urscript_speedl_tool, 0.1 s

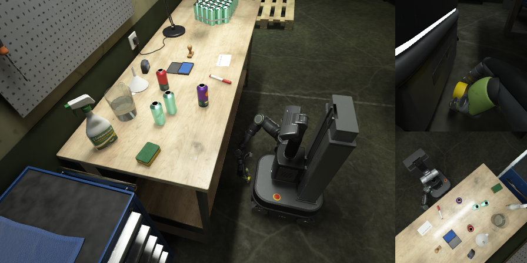R 262 1601 887, 55 79 -27, -44 0 -90, 16, tips 16 32 114, 17 79 113, 7 50 62, -12 47 57, -25 44 52. Camera 1661, -6 75 66, 100 8 0

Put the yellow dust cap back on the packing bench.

speedl(in_tool([0.067, -0.042, -0.141, 0.00, 0.00, 0.00]), a=5)
rq_move(251)
set_thumb([0.000, 0.000, 0.000])
set_index([0.000, 0.000, 0.000])
set_middle([0.000, 0.000, 0.000])
set_ring([0.000, 0.010, -0.014])
set_little([-0.001, 0.010, -0.005])
